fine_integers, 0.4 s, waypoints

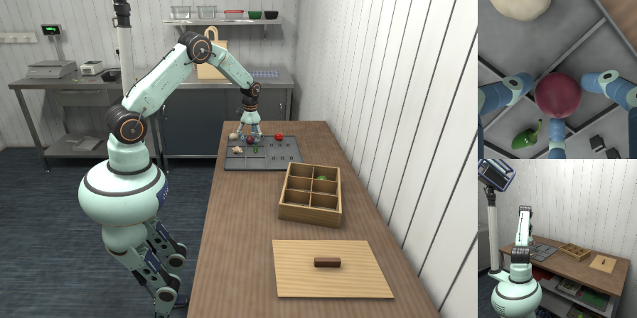R 442 346 33, 0 -1 -100, 97 25 0, 53, tips 0 -34 147, 30 17 147, -30 17 146. Base. Camera 405 -1005 673, -1 87 -49, 100 1 -1
44168,34585,3338,19243,24735,-74,5291,0,-3436,14664,3003,1686,14658,-3007,1704,14631,0,0,0

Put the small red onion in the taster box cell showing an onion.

44138,34578,3396,19220,24722,-28,4351,0,-2936,14664,2603,1486,14658,-2607,1504,14631,3,0,2
